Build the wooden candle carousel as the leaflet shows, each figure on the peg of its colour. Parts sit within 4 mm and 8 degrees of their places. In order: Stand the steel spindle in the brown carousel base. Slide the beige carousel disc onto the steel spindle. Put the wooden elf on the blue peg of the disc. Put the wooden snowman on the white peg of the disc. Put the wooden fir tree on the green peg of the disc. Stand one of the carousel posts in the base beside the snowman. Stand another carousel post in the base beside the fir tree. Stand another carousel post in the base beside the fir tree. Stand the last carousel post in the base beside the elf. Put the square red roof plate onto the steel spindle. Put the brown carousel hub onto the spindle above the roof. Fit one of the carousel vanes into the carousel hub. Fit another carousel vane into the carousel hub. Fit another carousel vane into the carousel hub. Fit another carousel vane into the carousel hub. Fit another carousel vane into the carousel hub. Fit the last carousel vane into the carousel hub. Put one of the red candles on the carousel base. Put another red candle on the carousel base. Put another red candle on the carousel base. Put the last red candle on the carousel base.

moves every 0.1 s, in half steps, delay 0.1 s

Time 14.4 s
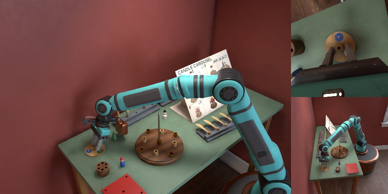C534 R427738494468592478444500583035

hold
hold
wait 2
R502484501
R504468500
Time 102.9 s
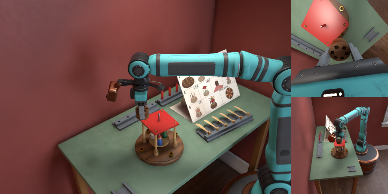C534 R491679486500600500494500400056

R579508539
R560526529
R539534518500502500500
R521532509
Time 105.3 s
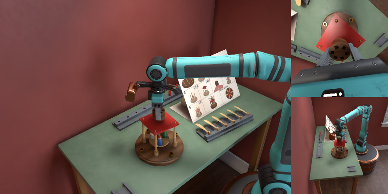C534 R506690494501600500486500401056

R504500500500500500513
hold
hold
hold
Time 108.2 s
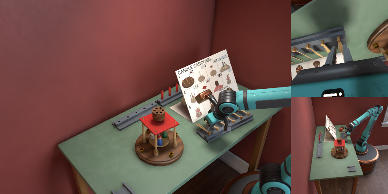C534 R569726510479591535414500449022

hold
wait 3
R498500499
R497500498
hold
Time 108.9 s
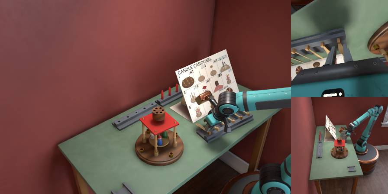C534 R569727510479591535414500449022

hold
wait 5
R501508498
R502516497
R502522497
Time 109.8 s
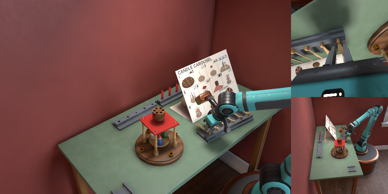C534 R569727510479591535414500448022

R501520498
R501514498
hold
hold
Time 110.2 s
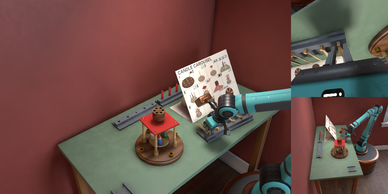C534 R569730510479591535414500448022

hold
R500500500502500501478
hold
hold
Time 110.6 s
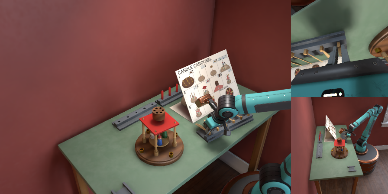C534 R569731510479591535414500448008

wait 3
R500486500
R500470500
R499444502
R496424500
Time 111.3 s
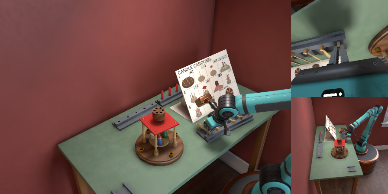C534 R569730510479591535414500448008

R474404495
R451390487
R422382481
R399380475
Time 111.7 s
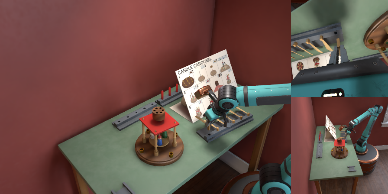C534 R566716509479591536414500449008

R385380471498494499500
R378380468497482498500
R374384466495456497500
R371386464492428497500
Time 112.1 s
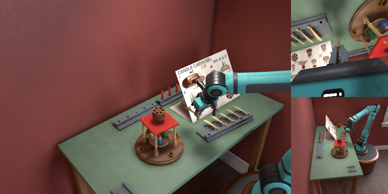C534 R550698506479591535416501446008

R366388461494406501500
R363392461497394505500
R363400461501394510500
R365416465501400513500
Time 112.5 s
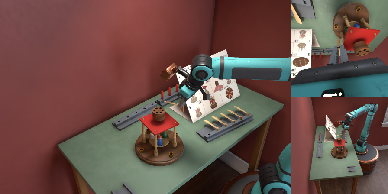C534 R529680500468593520446500416008

R375442472502416516500
R387472479503434514500
R409500486502456511500
R429520492502474508500
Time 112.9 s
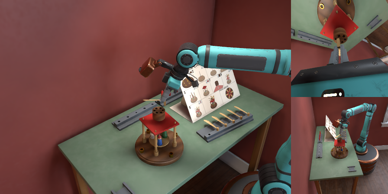C534 R509669495457590503492499400008

R458526494
R481526497
R496518500
hold
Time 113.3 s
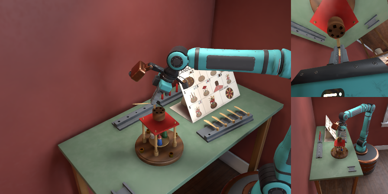C534 R499673494454589499503500400008

R502502501
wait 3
R503498499
R504498500
hold
hold
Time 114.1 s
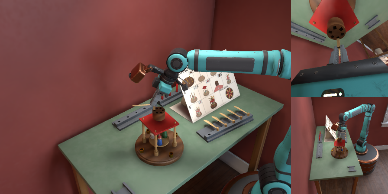C534 R499675494454589499503500400008

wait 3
R504502498
R504508498
R504512498
R503514499
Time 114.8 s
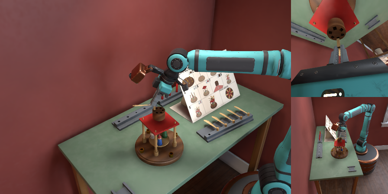C534 R499675494454589499503500400008

hold
hold
hold
hold
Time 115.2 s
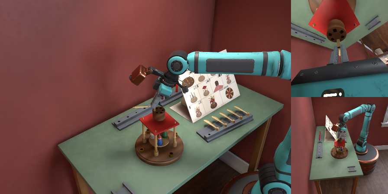C534 R499677494454589498503500400008

R503504499
R503512499
R503516499
R503514499
hold
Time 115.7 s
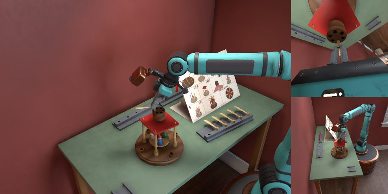C534 R499679494454589499503500400008

hold
hold
hold
R503498499500500500510
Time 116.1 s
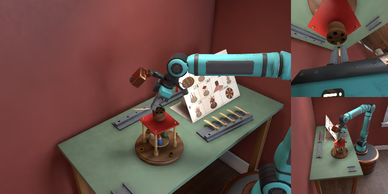C534 R499680494454589499503500400008

R503498499500500500505
hold
hold
hold
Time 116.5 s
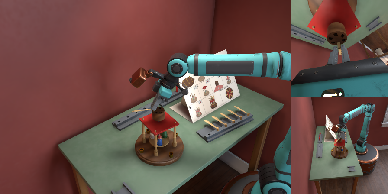C534 R499680494454589498503500400013

hold
R501490498
R501478498
R506460502
R517444506
R536434514500504500500
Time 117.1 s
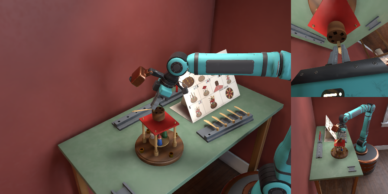C534 R499678494454589498503500400013

R560434522499508497500
R584452528499518497500
R604480534499526494500
R621518538497538493500
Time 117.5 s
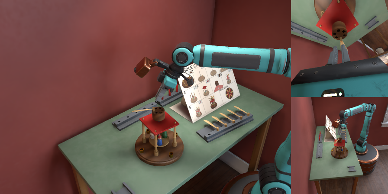C534 R506668497455589500499500400013

R633550538497546491500
R639576540497554491503
R641590539498558489500
R640600538498560492500
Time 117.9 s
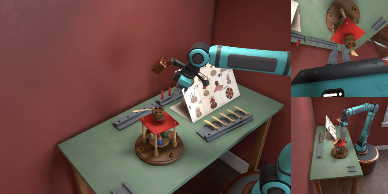C534 R526674503459591508477498403016

R636604536502560494500
R635608535503560495505
R633608534504560498500
R632610535504560498500
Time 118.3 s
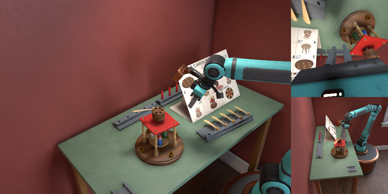C534 R547690509467592519447498415021

R630612534504558500500
R625610531506554502500
R616606527506544502500
R596598521504532500500
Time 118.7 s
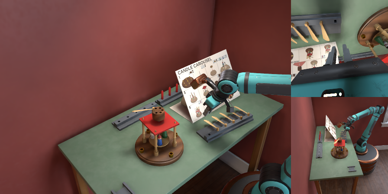C534 R567707514474592530423499436021

R567592515503520499500
R541576507
R521556501
R507536500
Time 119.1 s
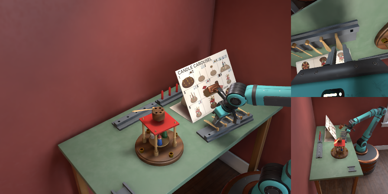C534 R580722517478591535415500448021

R503518499
hold
hold
hold
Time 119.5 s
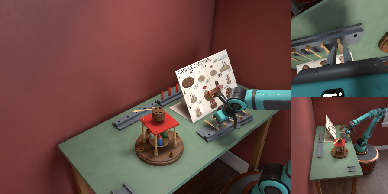C534 R581727517479591535415500448021

hold
hold
R498500499
R497500498
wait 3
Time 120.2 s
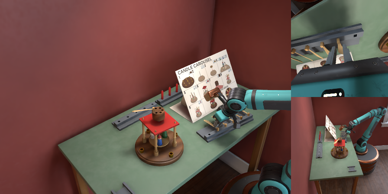C534 R581727517479591535415500448021

R500498500
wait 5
R500510500500502500500
R501518498
R501524498501502498500
R501522498
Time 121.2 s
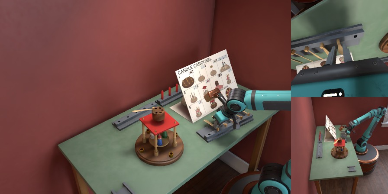C534 R581728517479591535414500449021

hold
hold
R498502499
R498500499500500500479
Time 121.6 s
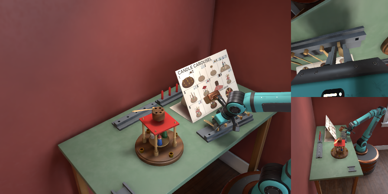C534 R581731517480591536414501449021

hold
hold
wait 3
R500484500
R500468500
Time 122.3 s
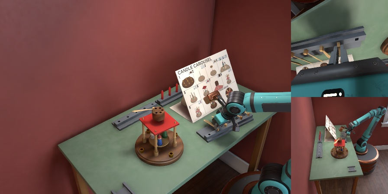C534 R581731517480591536414501449008

R496444500500502500500
R488428500500508500500
R464412493498528499500
R438402486495552497500
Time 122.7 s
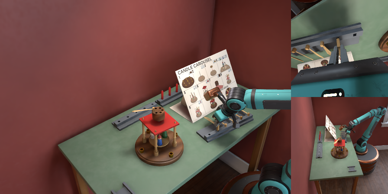C534 R580724517480591536414501450008

R413394480495576497500
R396390476498594496500
R389384473505606496500
R384382470511610498500
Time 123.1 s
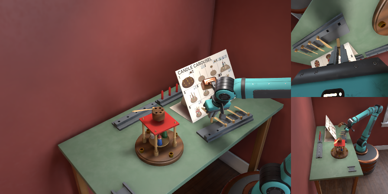C534 R569709515493592538402501481008

R379380470516598498500
R376382467516578498500
R370386466511550498500
R367390466
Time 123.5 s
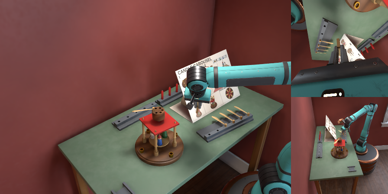C534 R551690510516589542406501535008

R361398468503510499500
R361410468
R366436468
R375466472
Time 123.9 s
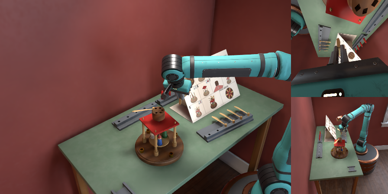C534 R529674505522588542411500545008

R400496478
R424516484
R456526491
R480528494
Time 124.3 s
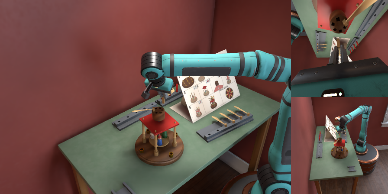C534 R512670501522588542411500545008

R494520498
hold
hold
R503500499
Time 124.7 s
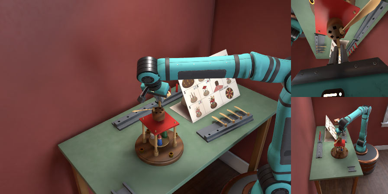C534 R509674500521588542411500545008

hold
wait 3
R506496502
hold
hold
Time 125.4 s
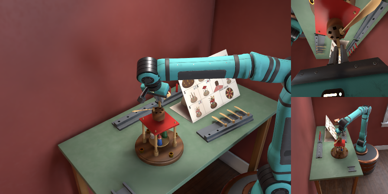C534 R509675501521588542411500545008

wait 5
R503500499500502500500
R504502498500504500500
R504506498499506502500
R503510499
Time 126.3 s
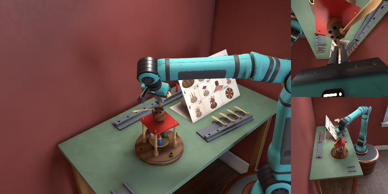C534 R509675501522588542411500546008

R503510499
R503510499
hold
hold
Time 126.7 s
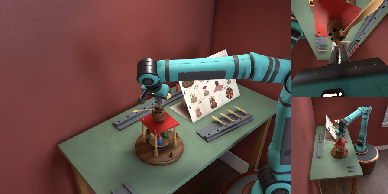C534 R509677500522588541412500548008

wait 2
R504504500
R504512500
R507516500
R506514499
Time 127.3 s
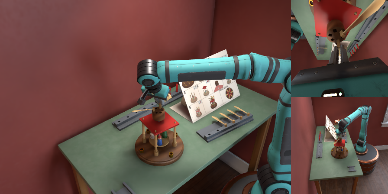C534 R509678500522589541412500548008

R506508499
hold
hold
hold
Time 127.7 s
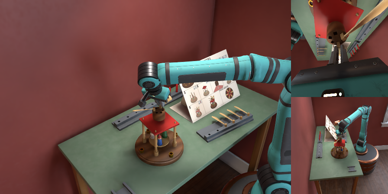C534 R510680500522589541412500548008

R503498499500500500510
R503498499500500500505
hold
hold
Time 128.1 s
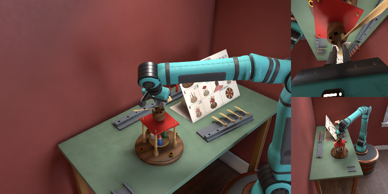C534 R510680500522588541412500548012

R503490499
R503476499
R509456504
R522440507
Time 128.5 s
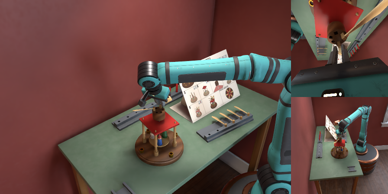C534 R510679500522588541412500548013

R541434514498496499500
R562434521497490501500
R586456529496482500500
R609488535493472500500
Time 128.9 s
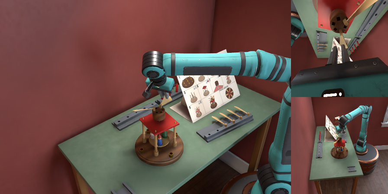C534 R515669503521589541411501545013

R625524538491462499500
R636554540490454501500
R639576540492448502503
R640588541493444503500
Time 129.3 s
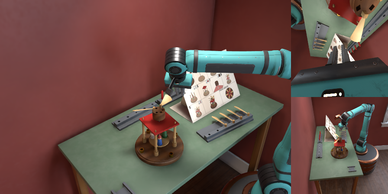C534 R534673509513591540404503526013

R637596539493444503500
R635600537496444502500
R633602534498444503505
R632602535501442503500
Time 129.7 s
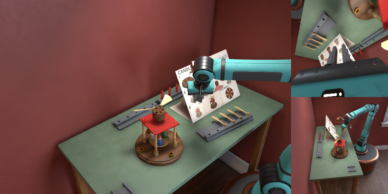C534 R556688515500592538400502496021

R629602533502444504500
R624600533503446502500
R619600529505450503500
R613598528505458503500
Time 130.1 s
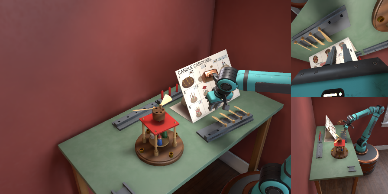C534 R576705521487592537406501466021

R599596524505468503500
R576590518503480502500
R550578511503488499500
R527560506
